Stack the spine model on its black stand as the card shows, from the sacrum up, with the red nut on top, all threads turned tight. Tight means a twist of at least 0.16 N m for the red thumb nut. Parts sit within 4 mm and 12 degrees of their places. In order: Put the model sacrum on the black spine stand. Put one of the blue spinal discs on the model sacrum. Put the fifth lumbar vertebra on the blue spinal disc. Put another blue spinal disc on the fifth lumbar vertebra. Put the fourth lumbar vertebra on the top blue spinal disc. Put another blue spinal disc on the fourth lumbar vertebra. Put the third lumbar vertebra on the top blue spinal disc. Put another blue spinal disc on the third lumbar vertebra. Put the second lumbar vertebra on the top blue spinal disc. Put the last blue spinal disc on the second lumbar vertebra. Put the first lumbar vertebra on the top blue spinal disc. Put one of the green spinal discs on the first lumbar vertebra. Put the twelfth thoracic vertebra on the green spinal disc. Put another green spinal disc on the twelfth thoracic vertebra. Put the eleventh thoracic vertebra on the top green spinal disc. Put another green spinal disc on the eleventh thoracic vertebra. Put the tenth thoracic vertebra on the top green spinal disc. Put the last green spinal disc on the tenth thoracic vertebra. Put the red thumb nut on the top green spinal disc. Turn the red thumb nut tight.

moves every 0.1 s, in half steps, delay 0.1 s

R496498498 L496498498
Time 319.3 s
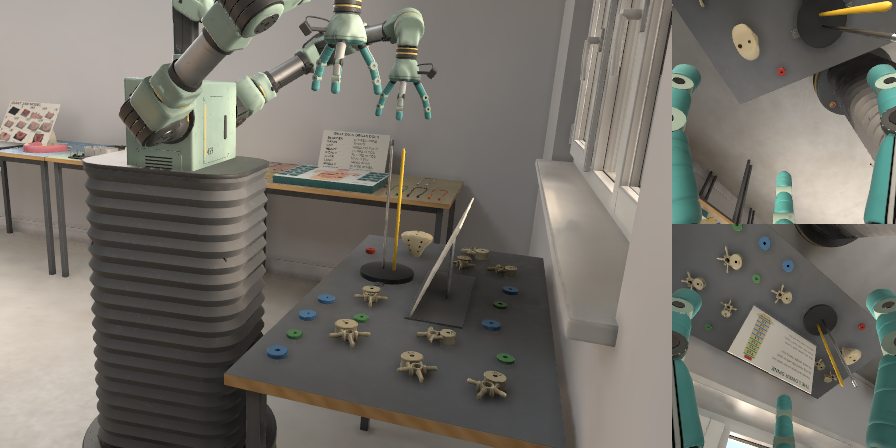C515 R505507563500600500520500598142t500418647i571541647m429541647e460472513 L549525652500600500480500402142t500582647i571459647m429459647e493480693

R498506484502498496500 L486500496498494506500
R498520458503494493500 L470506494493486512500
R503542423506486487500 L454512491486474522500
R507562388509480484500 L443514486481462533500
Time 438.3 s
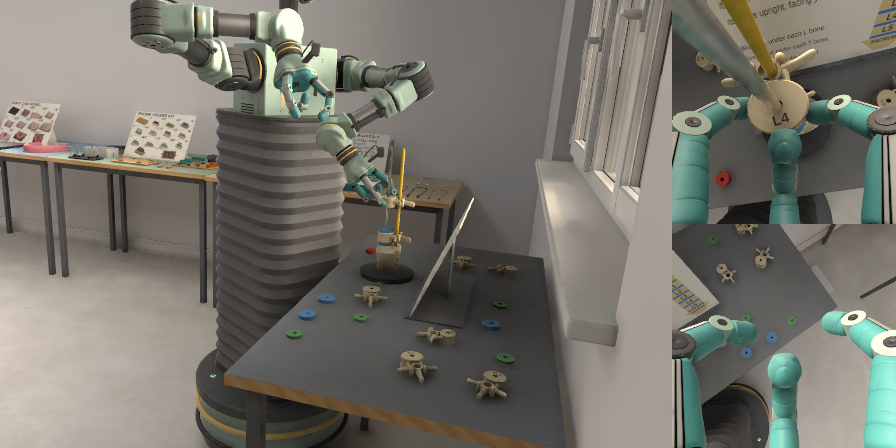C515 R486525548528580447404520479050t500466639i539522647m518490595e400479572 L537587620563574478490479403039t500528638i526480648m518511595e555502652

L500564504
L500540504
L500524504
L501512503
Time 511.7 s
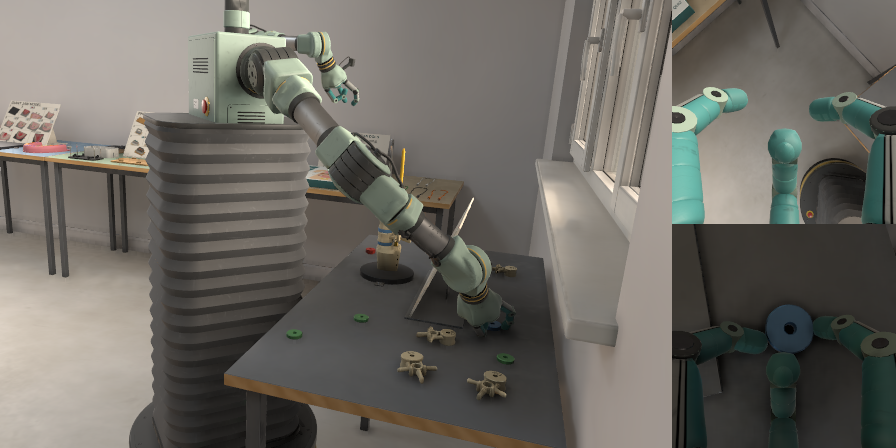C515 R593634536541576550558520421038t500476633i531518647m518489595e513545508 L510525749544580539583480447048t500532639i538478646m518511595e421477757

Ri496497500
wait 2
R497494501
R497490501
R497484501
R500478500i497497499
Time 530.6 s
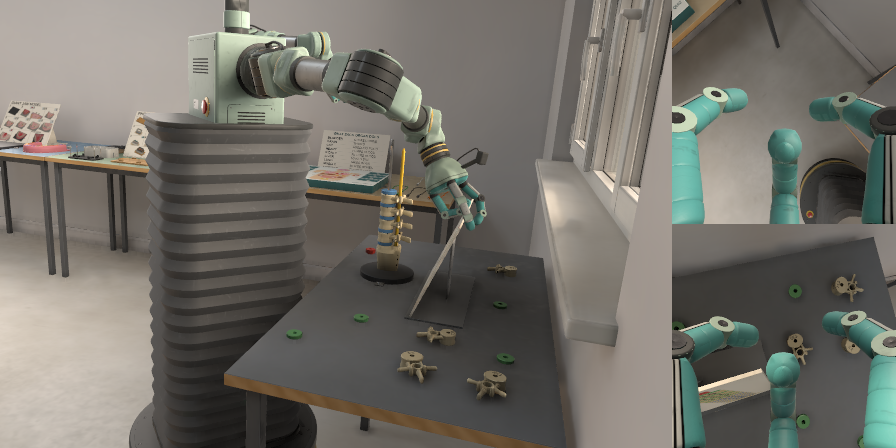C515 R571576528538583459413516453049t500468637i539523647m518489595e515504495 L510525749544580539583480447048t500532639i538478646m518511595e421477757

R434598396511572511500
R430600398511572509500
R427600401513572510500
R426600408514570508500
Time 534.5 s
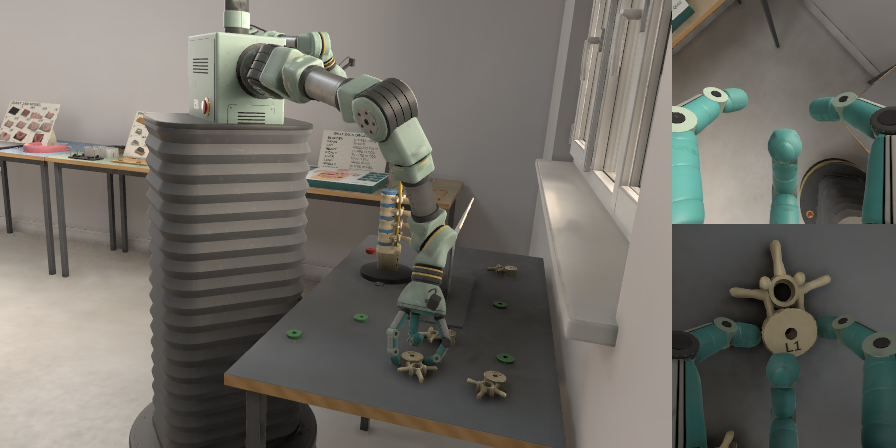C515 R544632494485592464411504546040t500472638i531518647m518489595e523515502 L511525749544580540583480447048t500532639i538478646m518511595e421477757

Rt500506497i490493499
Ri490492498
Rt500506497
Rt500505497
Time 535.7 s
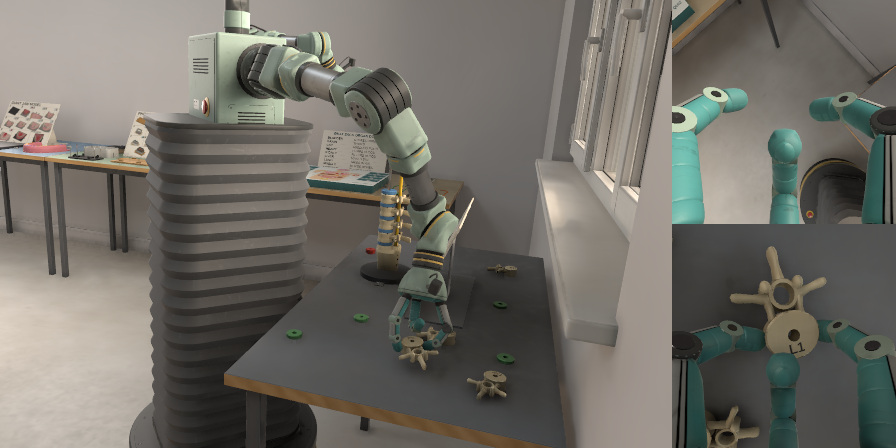C515 R545624496485592464411504546037t500475636i527519649m518489595e518511498 L511525749544580540583480447048t500532639i538478646m518511595e421477757

R503402619499488502500
R501404629499486502500
R499404630499484502500
R496404631499482502500
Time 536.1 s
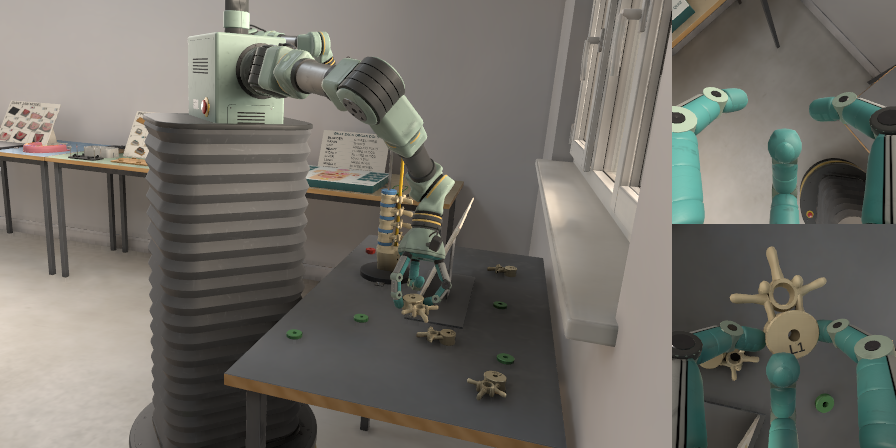C515 R545608513487592463409504540037t500475636i527519649m518489595e516507496 L510525749544580540583480447048t500532639i538478646m518511595e421477757

R492404629499482502500
R491404629499480502500
R487404627497478501500
R487402627497476501500
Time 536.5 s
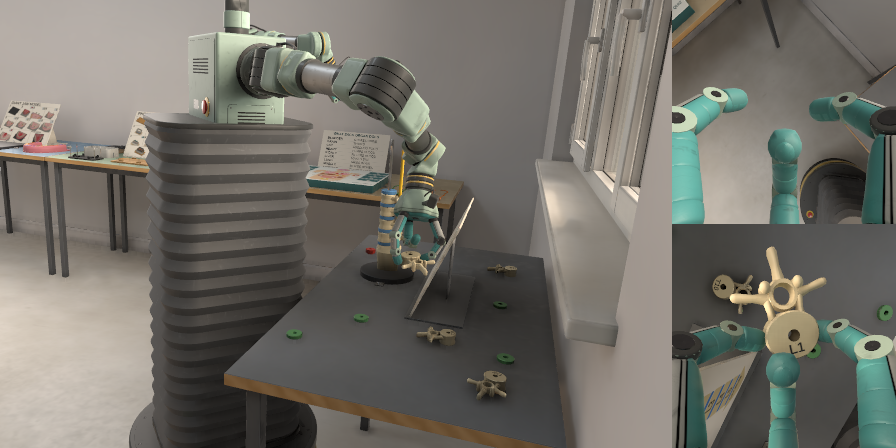C515 R545592534491592462405503531037t500475636i527519649m518489595e522506500 L510525749544580540583480447048t500532639i538478646m518511595e421477757

R485402626499474502500
R484400624499474502500
R482400623499472502500
R480398622497472501500
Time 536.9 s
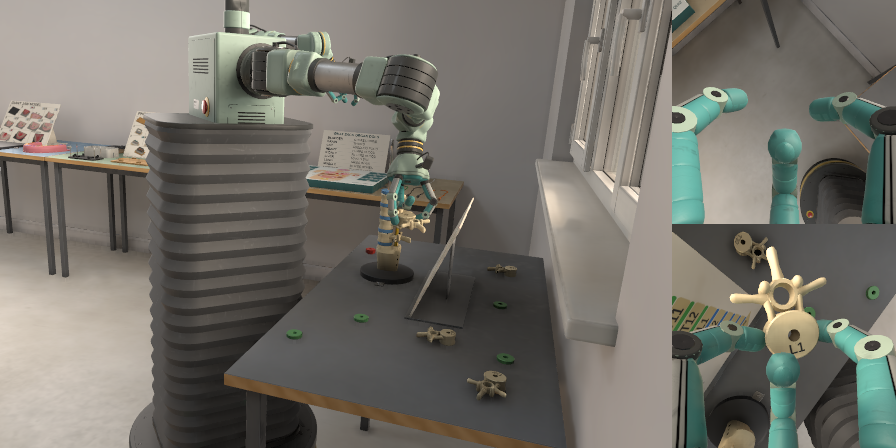C515 R543576556496592460401503516037t500475636i527519649m518489595e534503512 L511525749544581540583480447048t500532639i538478646m518511595e421477757

R479398621497470501500
R477396621499468502500
R473398619499466502500
R473398619499464502500
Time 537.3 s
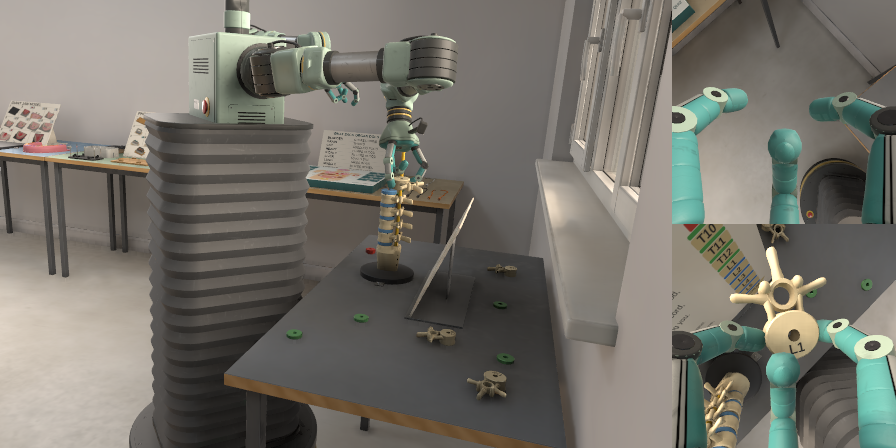C515 R541559576503591459400503499037t500475636i527519649m518489595e547491532 L510525749544581540583480447048t500532639i538478646m518511595e421477757

R470400620499460502500
R470402622499458502500
R468414621499452502500
R470428616497450501500
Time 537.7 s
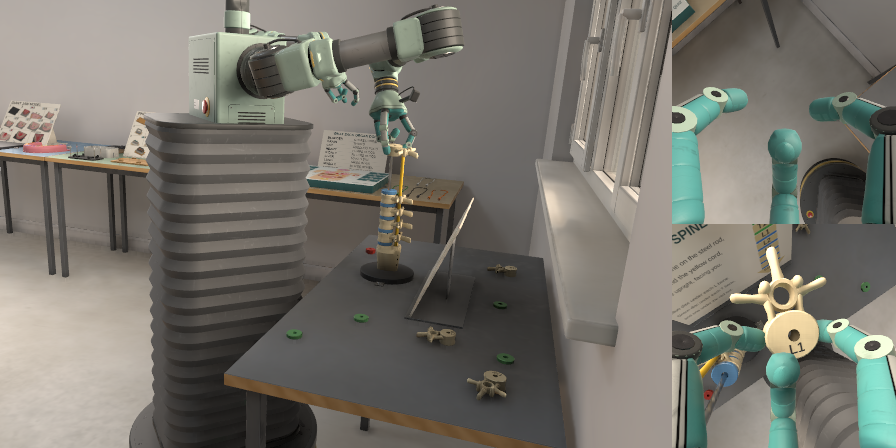C515 R536543597512591461403502477037t500475636i527519649m518489595e552475555 L510525749544581539583480447048t500532639i538478646m518511595e421477757

R474456596499454502500
R480482572500464500500e491476581
R486504542500476500500e498494551
R492512523500484500500e501502533
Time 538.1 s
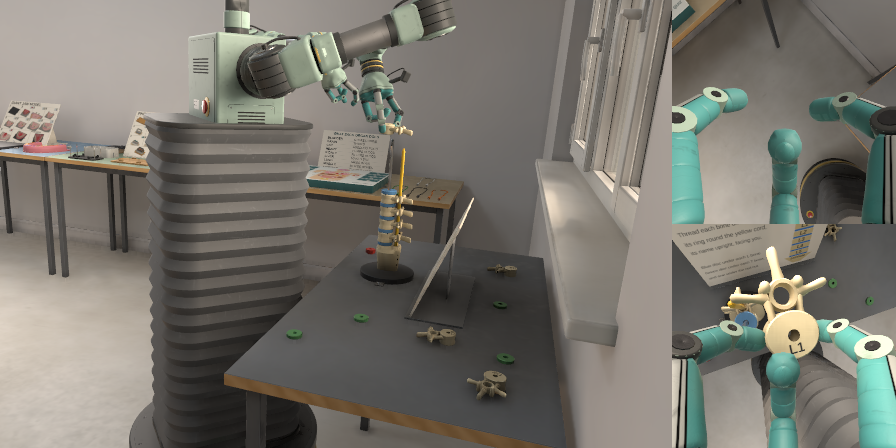C515 R532534614521591464412501452037t500475636i527519649m518489595e550467574 L510525750544581539583480447048t500532639i538478646m518511595e421477757

R496510509
hold
hold
hold
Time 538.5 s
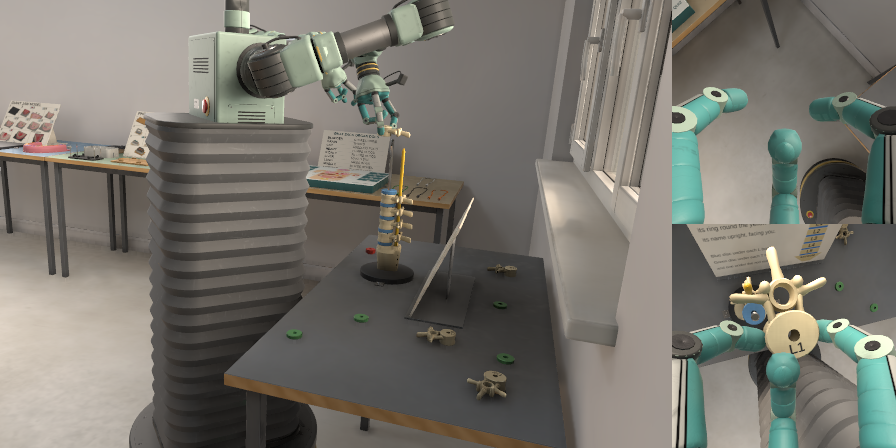C515 R531536618524591465416501446037t500475636i527519649m518489595e550467578 L510525749544580539583480447048t500532639i538478646m518511595e421477757

hold
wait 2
R501498494
hold
R501498494
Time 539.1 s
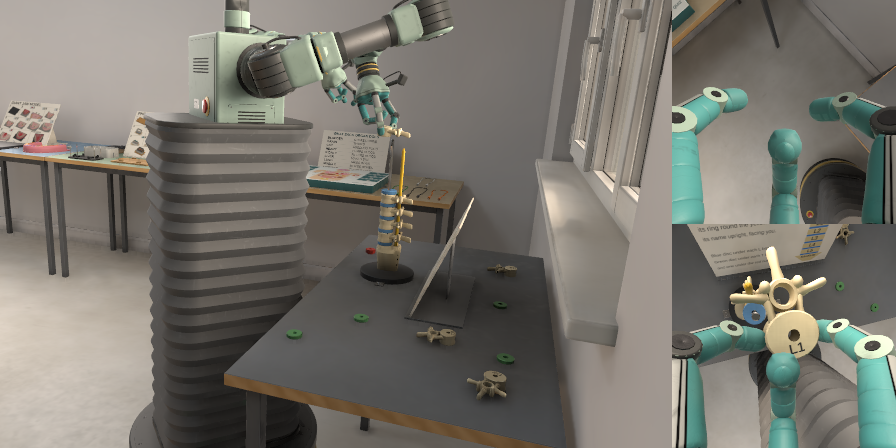C515 R532536618524591465416501446037t500475636i527519649m518489595e550467578 L510525750544581539583480447048t500532639i538478646m518511595e421477757

hold
hold
R516496509499500497500
R530496522495502496500
R537500527493502495500
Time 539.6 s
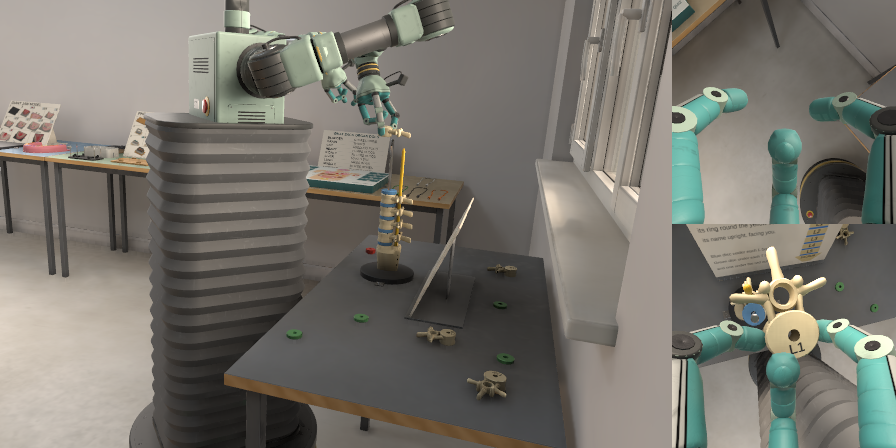C515 R532536618524591465416501446037t500475636i527519649m518489595e550467578 L510525750544581539583480447048t500532639i538478646m518511595e421477757

R528504521493502495500
R517508512495500496500
R506510502
R501512498
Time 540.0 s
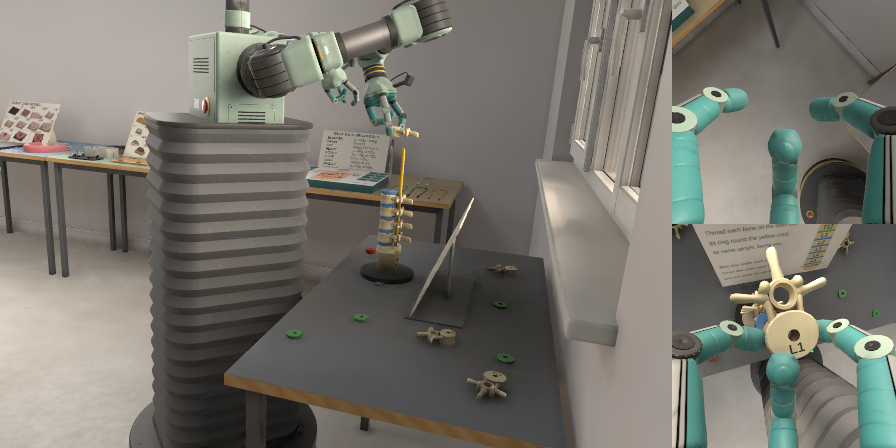C515 R538536622526589462415501447037t500475636i527519649m518489595e550467582 L510525750544581539583480447048t500532639i538478646m518511595e421477757

R498512495
R500514496
R499516497
R499520497
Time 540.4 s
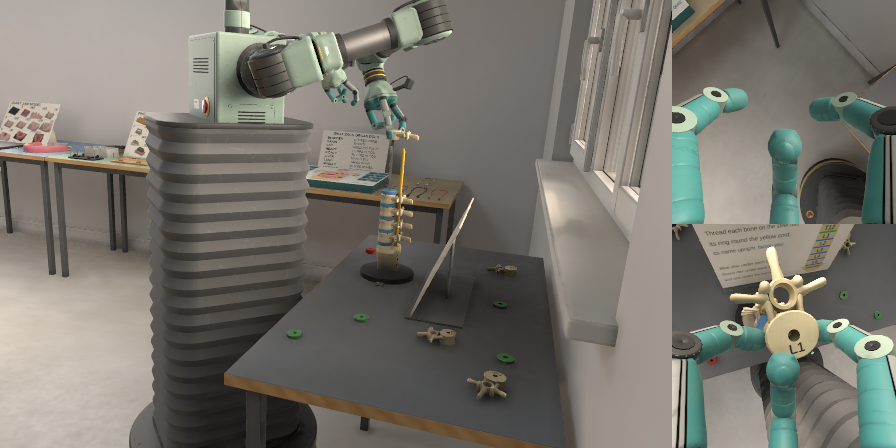C515 R538539622526588461415502447037t500475636i527519649m518489595e551469583 L510525749544580539583480447048t500532639i538478646m518511595e421477757

R499524497
R497530497
R497534497501500498500
R499546497497500492500
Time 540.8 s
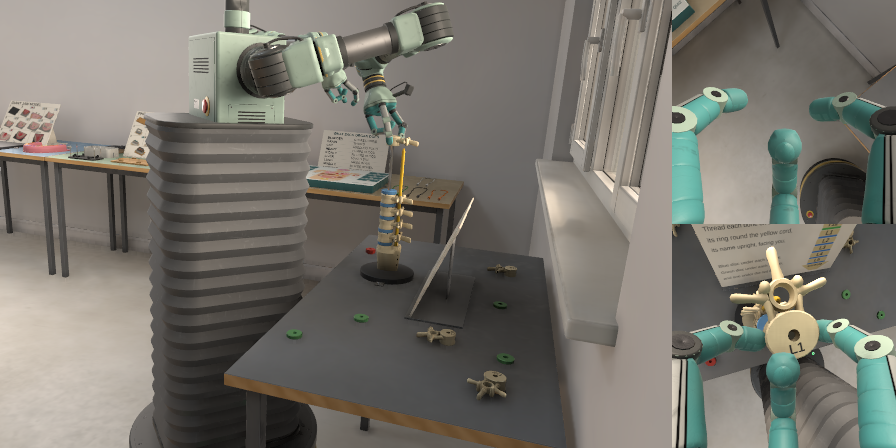C515 R538543622526588461415502447037t500475636i527519649m518489595e552472584 L510525750544581539583480447048t500532639i538478646m518511595e421477757

R499558497494500482500
R498572499488500471500e497544573
R496580498485500463500e491550592
R496588498484500465500e488558595
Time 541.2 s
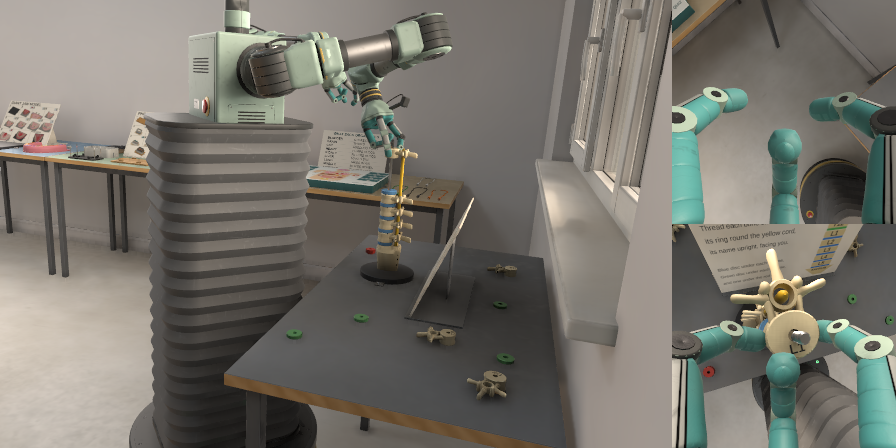C515 R538552622533585458416507447036t500475635i527519649m518489595e552478590 L510525749544580539583480447048t500532639i538478646m518511595e421477757

R499588497488500471500
R499578497
R500562496
R499542497501500498500
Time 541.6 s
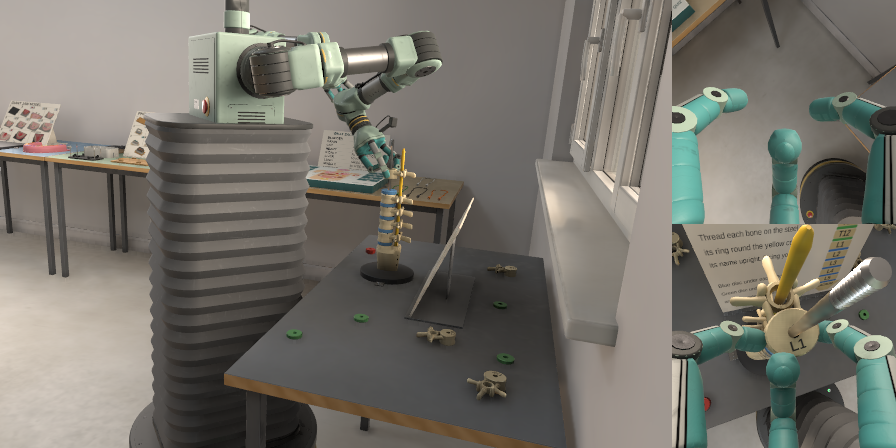C515 R538566622547574452418517446036t500475635i527519649m518489595e550487604 L510525750544581539583480447048t500532639i538478646m518511595e421477757

R499528497
hold
R499504497
hold
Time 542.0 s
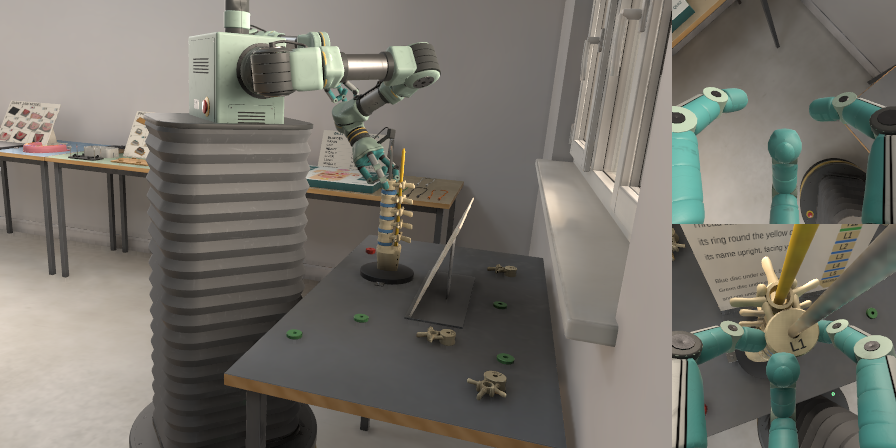C515 R538573622548574452418518446036t500476635i527519649m518489595e550493606 L510525749544580539583480447048t500532639i538478646m518511595e421477757

hold
hold
Rt500490504i509504499
Rt500486504i508500498
Rt500485503i509498498
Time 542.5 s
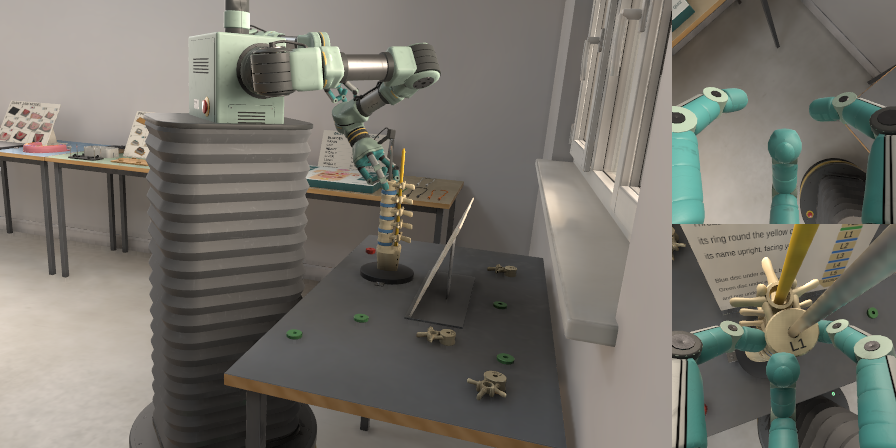C515 R538573622547574452418518446037t500474636i527519648m518489595e550493606 L510525750544581539583480447048t500532639i538478646m518511595e421477757

Rt500497501i508501498
Rt500505500i503502499
Rt500507500i500502500
Rt500505500
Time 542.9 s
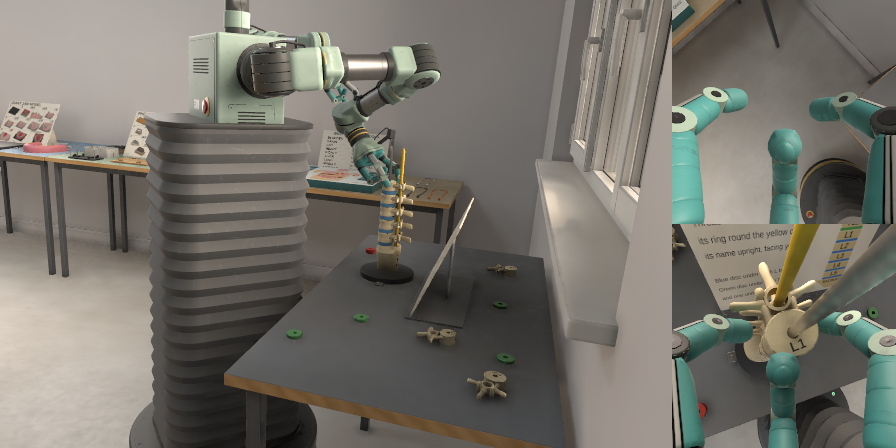C515 R538573622547574452418518446050t500464639i537520646m518489595e550493606 L510525750544581539583480447048t500532639i538478646m518511595e421477757

hold
hold
R479494504
R456490512
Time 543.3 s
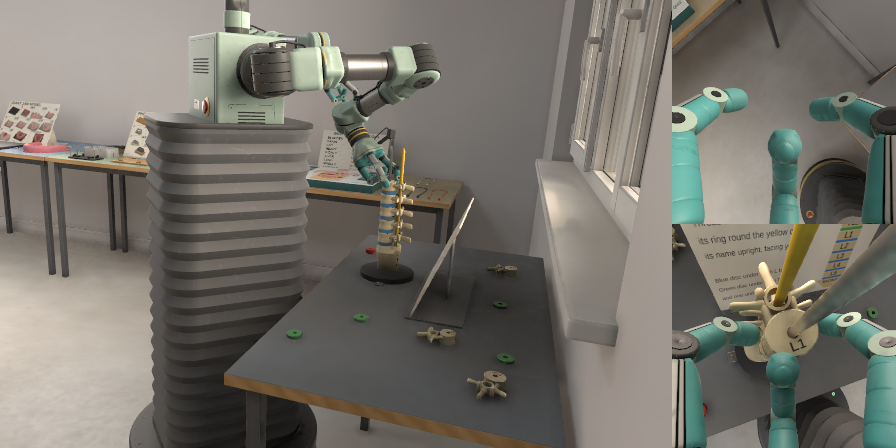C515 R538573622548574452418518446046t500469639i536520646m518489595e550493606 L510525750544581539583480447048t500532639i538478646m518511595e421477757

R427484523
R415476535502506501500e459482576
R448466560506524507500
R501456579512544512500
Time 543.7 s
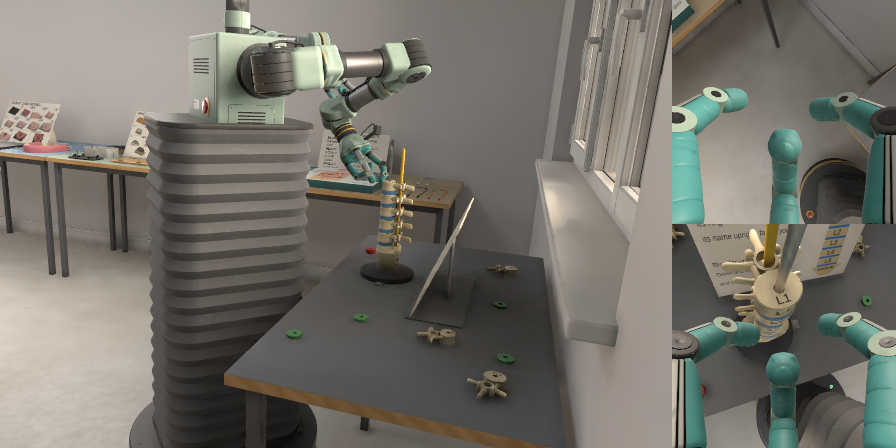C515 R527570626547574452417518447046t500469639i536520646m518489595e546490615 L510525750544581539583480447048t500532639i538478646m518511595e421477757

R573454573517560516500
R624458551523566517500
R656468521525568513500e546512402
R667472502527566509500
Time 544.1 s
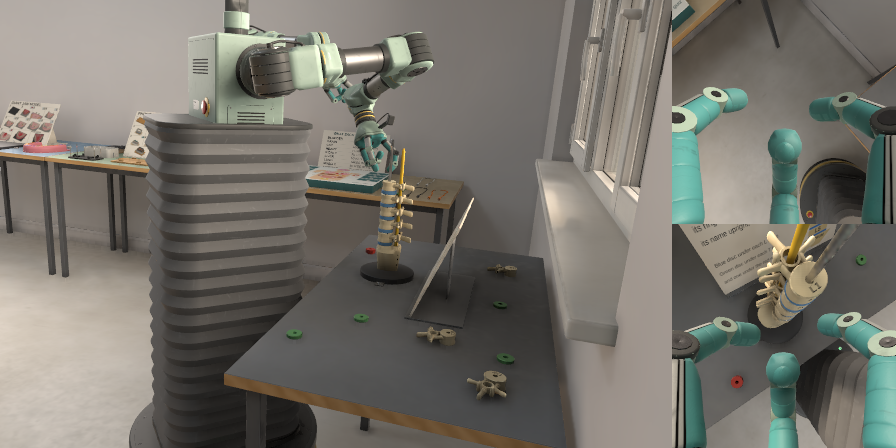C515 R538564638523582448403514479046t500469639i536520646m518489595e547486611 L510525750544581539583480447048t500532639i538478646m518511595e421477757

R668478483525566507500
R666482469526564505500
R663488454526566500500
R660494442526566496500
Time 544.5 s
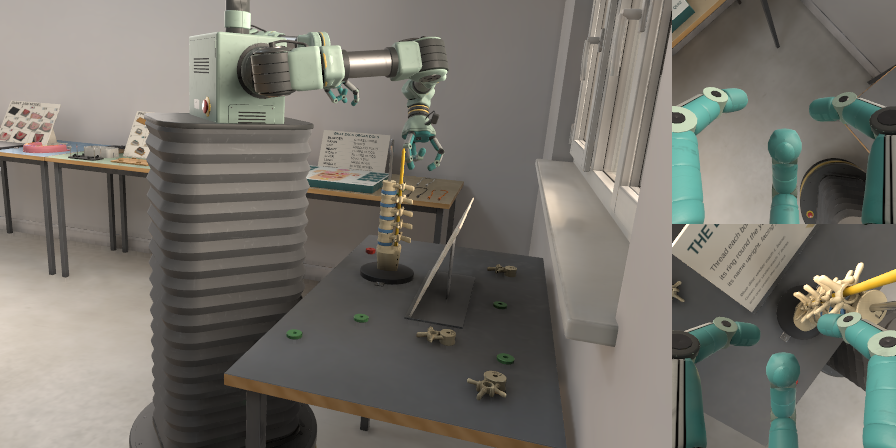C515 R565560637500590456402509519046t500469639i536520646m518489595e553489596 L510525750544580539583480447048t500532639i538478646m518511595e421477757

R654502429527568494500
R648508418525568491500
R639518405524570489500
R628526394523572486500
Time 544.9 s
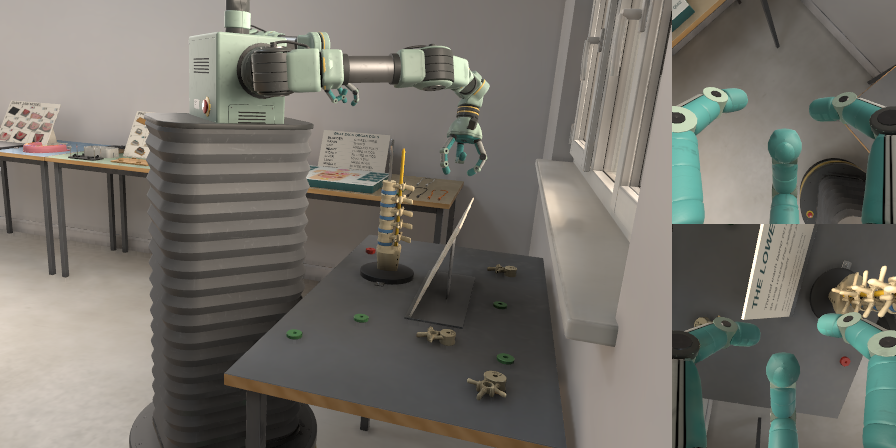C515 R591561626488595472418506556046t500469639i536520646m518489595e556494586 L510525750544581539583480447048t500532639i538478646m518511595e421477757

R611540382522572483500
R595554375520572483500
R571572369517570481500
R550588369512568481500
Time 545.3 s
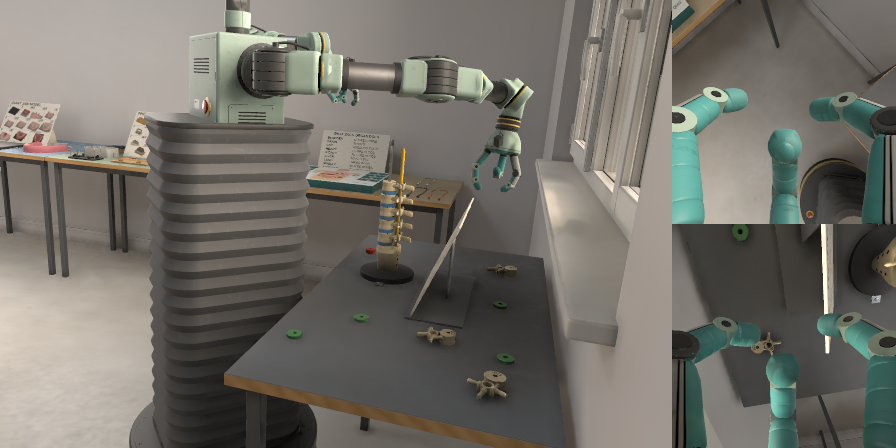C515 R610568608488599490448502585046t500469639i536520646m518489595e557501577 L510525750544580539583480447048t500532639i538478646m518511595e421477757

R524604373510562481500e489548389
R505614382510554482500e484552391
R486624392507546483500e481552398
R474630404506540487500
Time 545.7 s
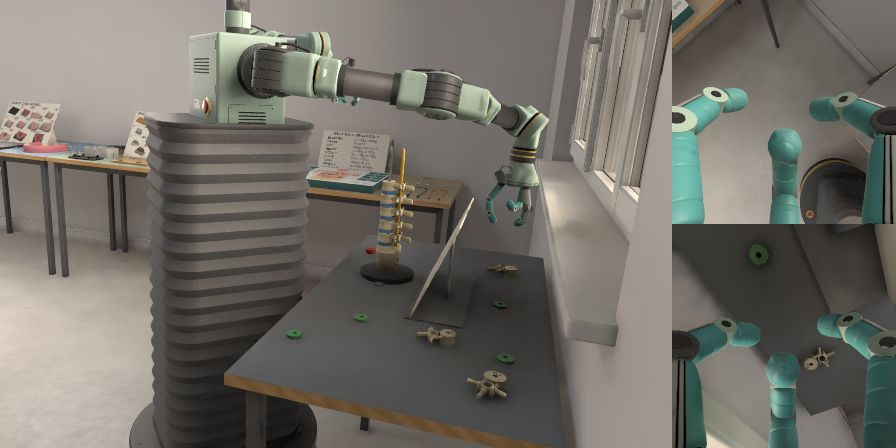C515 R615586587496600500481500598046t500469639i536520646m518489595e556509559 L510525749544580539583480447048t500532639i538478646m518511595e421477757

R466636416503534488500
R463636428502528490500
R468618443502520494500
R474594459502512496500
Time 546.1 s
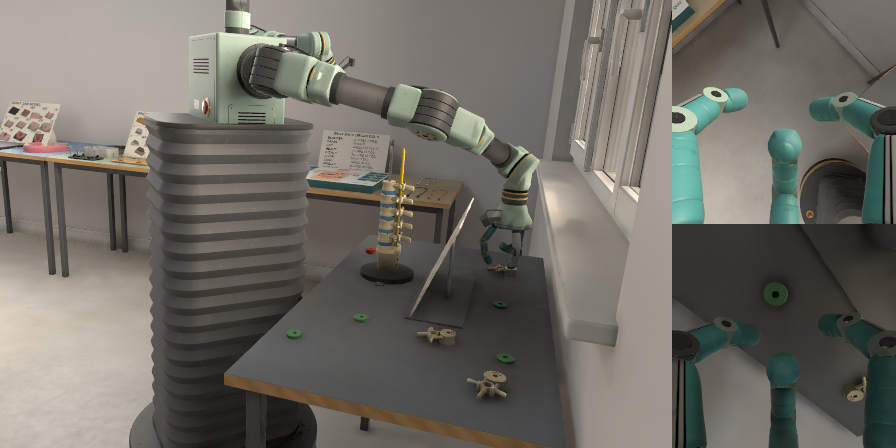C515 R610609573502600501501499600046t500469639i536520646m518489595e551519545 L510525749544580539583480447048t500532639i538478646m518511595e421477757

R481564472502508496500
R486544483
R489524489
hold
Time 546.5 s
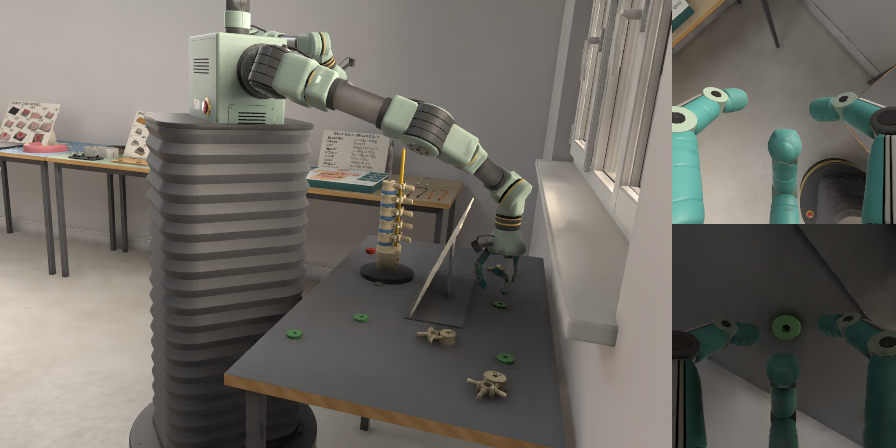C515 R608621568504600502505498600046t500469639i536520646m518489595e548526543 L511525749544581539583480447048t500532639i538478646m518511595e421477757

R496500498
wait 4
R497494503
R496494505
hold
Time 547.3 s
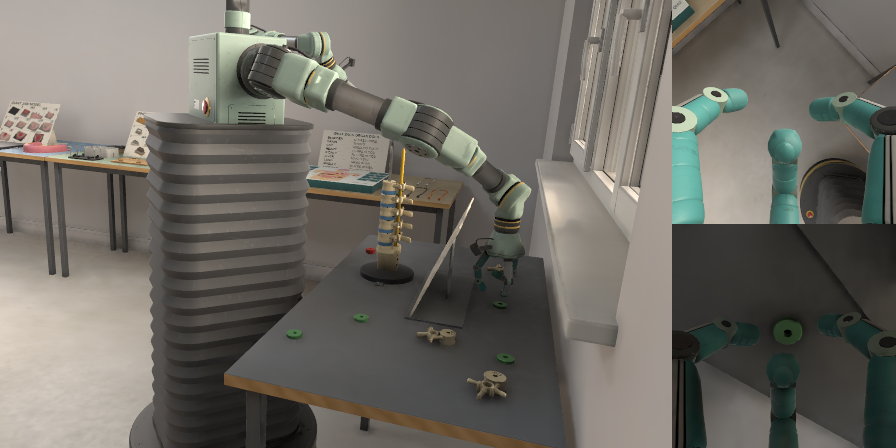C515 R607622568504600502505498600046t500469639i536520646m518489595e548527543 L510525749544580539583480447048t500532639i538478646m518511595e421477757

hold
hold
Rt500469508i494497500m478513538
Rt500471507i490495500m456526551
Rt500476505m458525544
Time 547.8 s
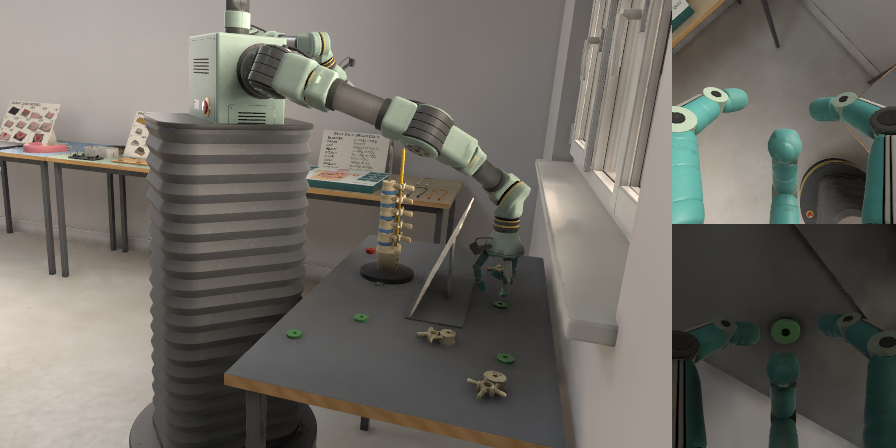C515 R607621569504600502505498600047t500464642i535520646m516490602e548527543 L510525749544580539583480447048t500532639i538478646m518511595e421477757

Rt500490500i496498500
Rt500494500i498499500
Rt500493500i500499500
Rt500493501i493495498m506497498
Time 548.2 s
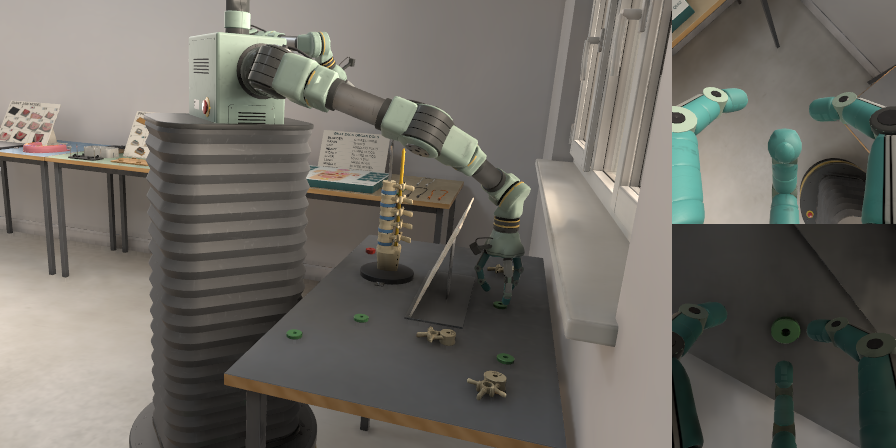C515 R607621569504600502505498600065t500438647i527516646m476514646e548527543 L510525749544580539583480447048t500532639i538478646m518511595e421477757

Rt500493500i499499500m499500500
Rt500506500
Rt500516499
Rt500519500m498501501
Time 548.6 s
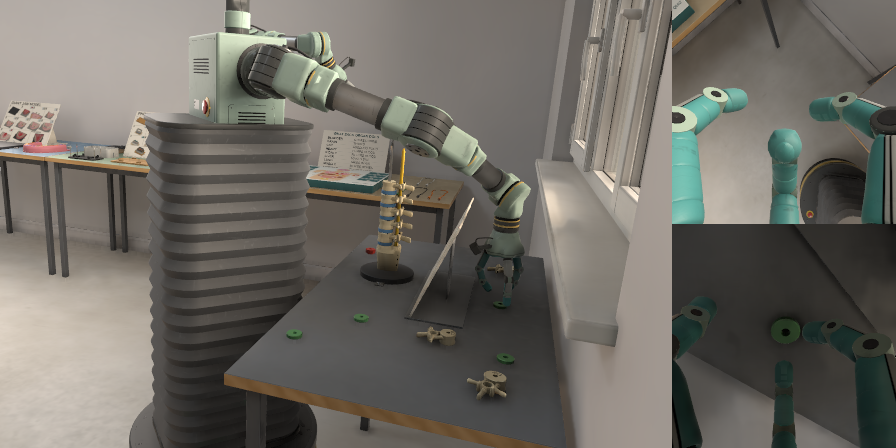C515 R607621569504600502505498600067t500432647i524514646m476514646e548527543 L510525749544580539583480447048t500532639i538478646m518511595e421477757

Rt500516499
Rt500512500
Rt500512500
Rt500512500
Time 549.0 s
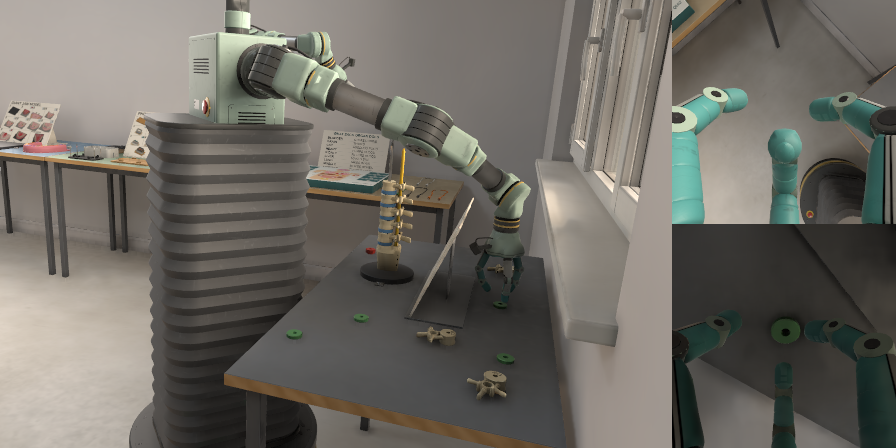C515 R607621569504600502505498600054t500453646i525514646m474515647e548527543 L510525749544580539583480447048t500532639i538478646m518511595e421477757

Rt500512500
Rt500505499i494497498m507496498
Rt500513496i482490492m519490492
Rt500501500i500501500m501500500
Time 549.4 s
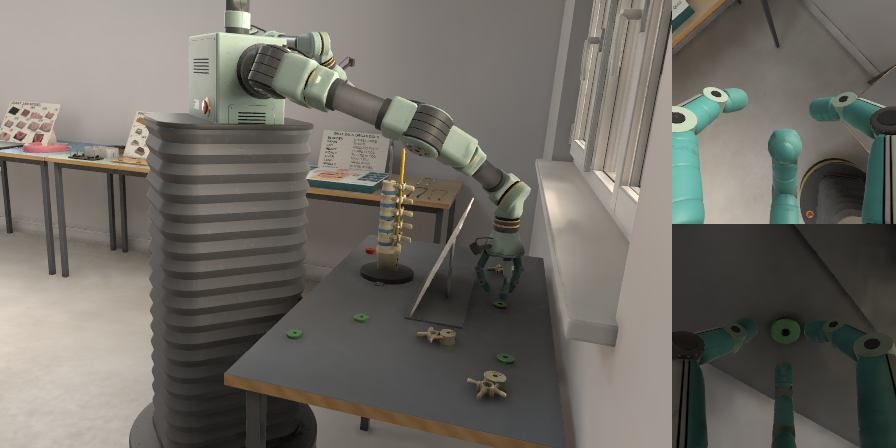C515 R607621569504600502505498600044t500466647i525514646m475514647e548527543 L510525749544580539583480447048t500532639i538478646m518511595e421477757

Rt500502501i506504502m494504502
hold
Ri506503502
hold
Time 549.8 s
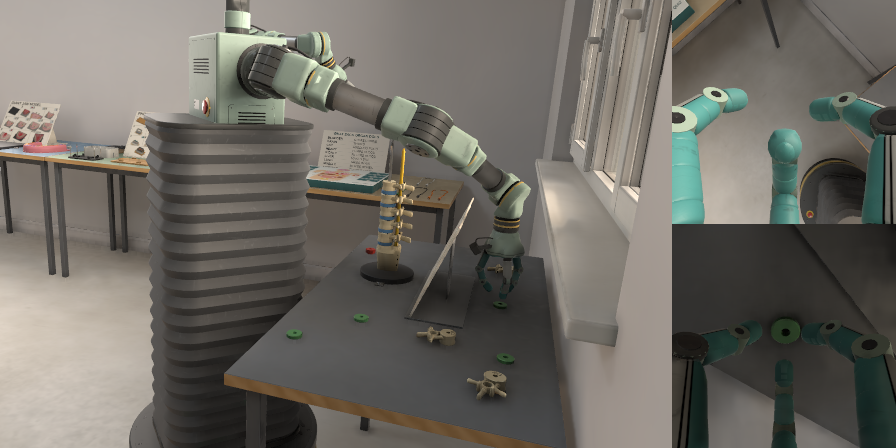C515 R607621569504600502505498600040t500470646i523514646m477514646e548527543 L510525749544580539583480447048t500532639i538478646m518511595e421477757

hold
R504512506
R509528510
R511536511
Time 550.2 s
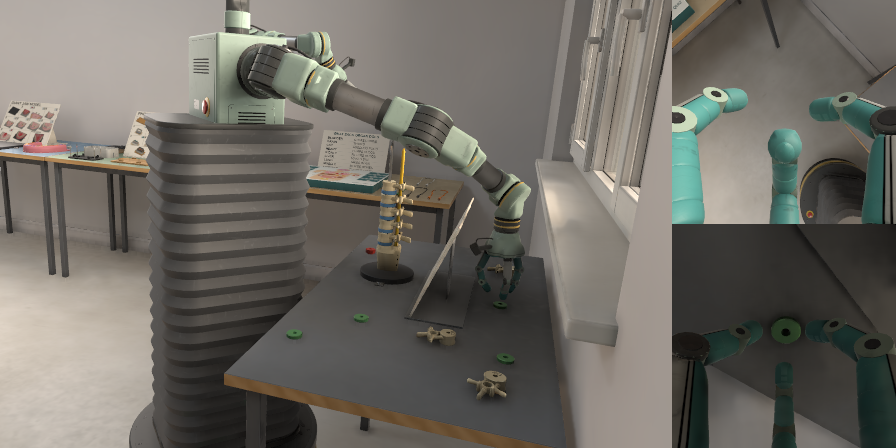C515 R608622569504600502505498600043t500470646i526515647m475515647e548527543 L510525749544580539583480447048t500532639i538478646m518511595e421477757

R506532507
R501522503
R496516500
R496508498
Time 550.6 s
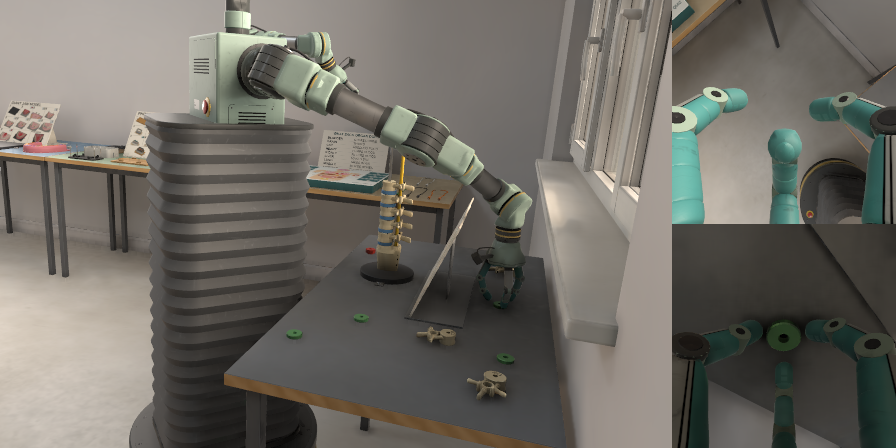C515 R609628570504600502505498600043t500470646i526515647m475515647e548533550 L511525749544581539583480447048t500532639i538478646m518511595e421477757

hold
hold
R497496501
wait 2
Rt500505500i496497500m504497500
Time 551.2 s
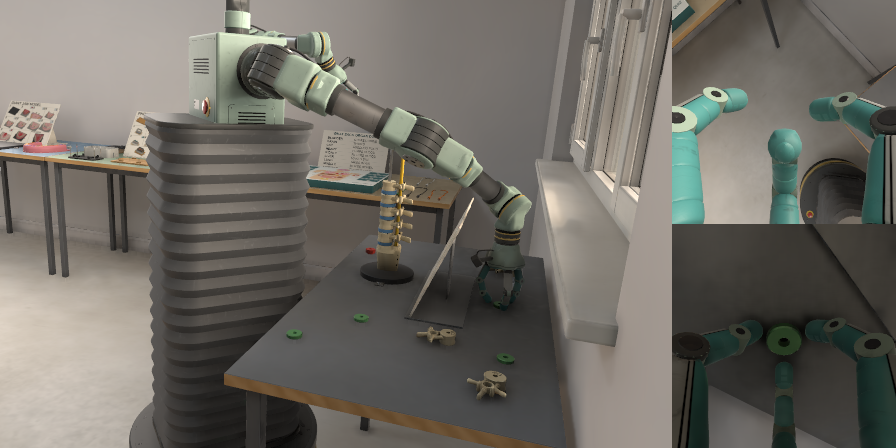C515 R609629570504600502505498600043t500470646i526515647m475515647e548534551 L510525749544580539583480447048t500532639i538478646m518511595e421477757

hold
Rt500505500i495497500m504497500
Rt500505500i495498500m505498500
Rt500505500i495498500m505498500
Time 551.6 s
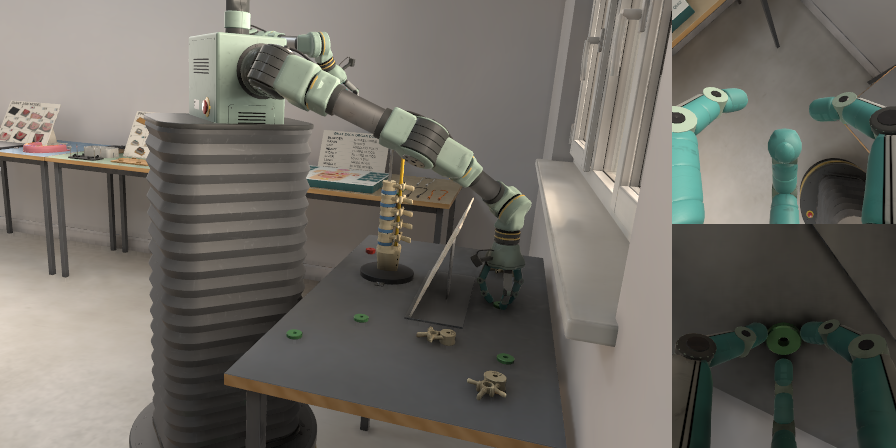C515 R609629570504600502505498600033t500476646i522512647m478512647e548534551 L510525749544580539583480447048t500532639i538478646m518511595e421477757

Rt500505500i495498500m505498500
Rt500505500i495497500m504497500
Rt500501500i499499500m501499500
Rt500503498i495497497m504497497
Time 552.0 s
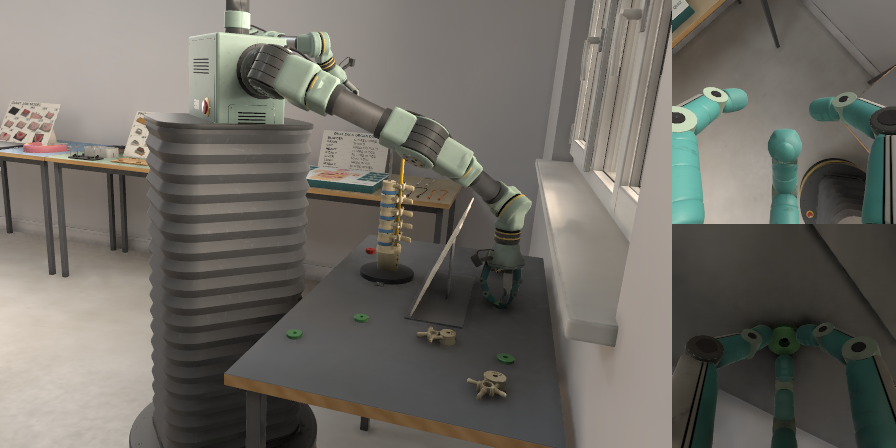C515 R609629570504600502505498600024t500480647i518511647m483510647e548534551 L510525749544580539583480447048t500532639i538478646m518511595e421477757

Rt500505497i493495496m507496496
hold
Rt500505498i494496497m507496497
Rt500504499i494496497m507496497
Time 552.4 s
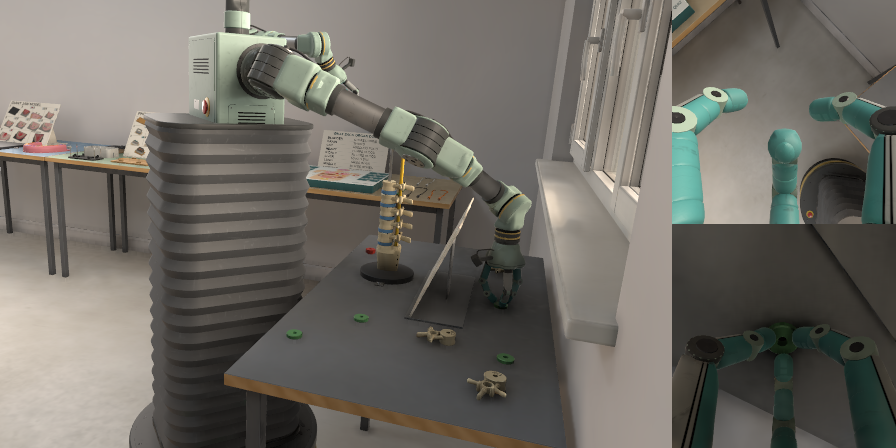C515 R609629570504600502505498600018t500483645i515508645m484509645e548534551 L510525749544580539583480447048t500532639i538478646m518511595e421477757

hold
hold
R496492498
R496484498
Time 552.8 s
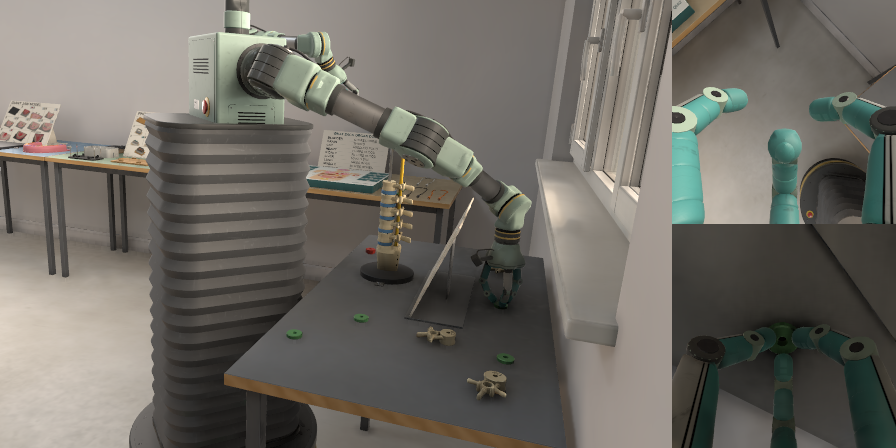C515 R609629570504600502505498600018t500483645i515508645m484508646e548534551 L510525749544580539583480447048t500532639i538478646m518511595e421477757

R496472498e507478494
R497460501t500502499i496498499m505498498
R501446507
R505434513
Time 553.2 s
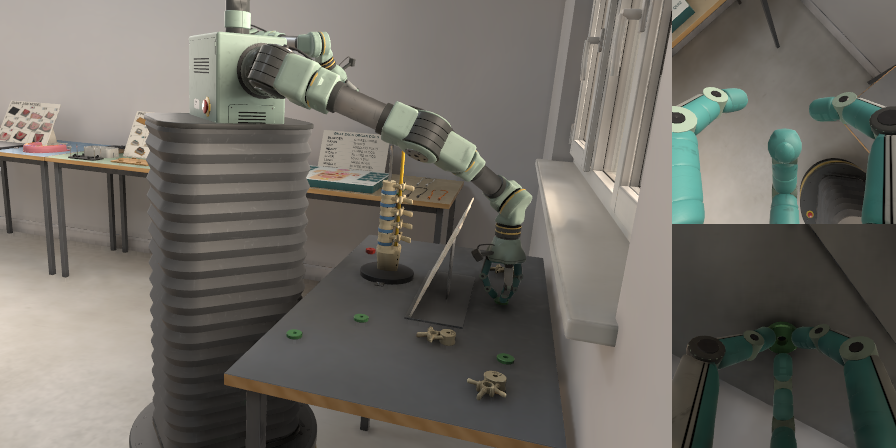C515 R609625570504600502505498600018t500483646i515508645m484508646e549530549 L511525749544580540583480447048t500532639i538478646m518511595e421477757

R509414524
R512394533
R511372541499498502500
R506358546499496502500
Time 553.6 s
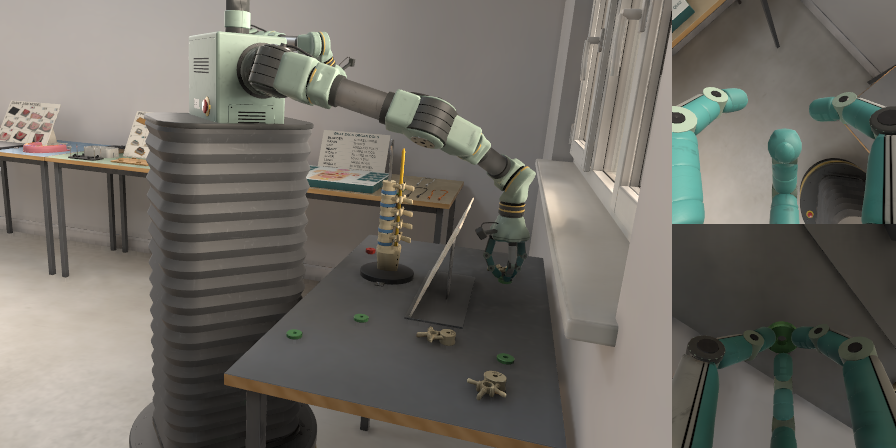C515 R611611574504600502505498600018t500483646i515508646m485508646e550523546 L510525749544581539583480447048t500532639i538478646m518511595e421477757

R496352550499494502500t500503499i496498498e512418498
R484350552500492500500i495498498m506498498e511418496
R466354553500488500500t500504498i494497497m507497497e503416488
R450358555499484502500
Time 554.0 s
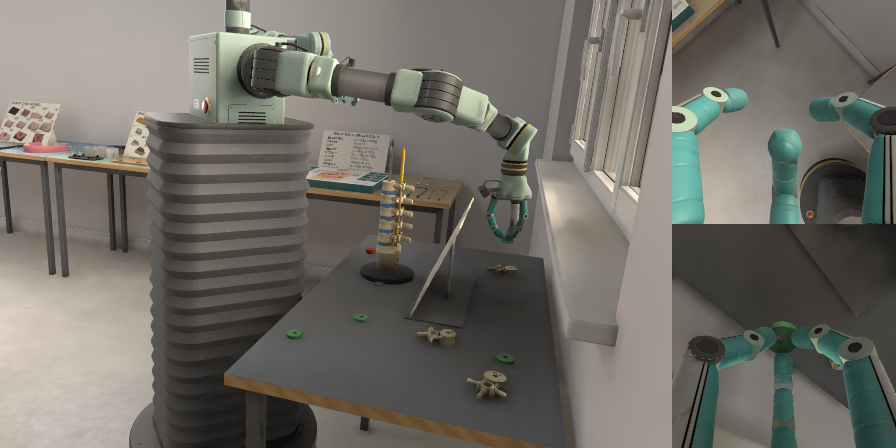C515 R611587583504600502502498600018t500483646i515508646m485508646e552509544 L510525749544581539583480447048t500532639i538478646m518511595e421477757

R431368560499480502500
R420378566499478502500
R414390574499474502500
R414394583498472504500
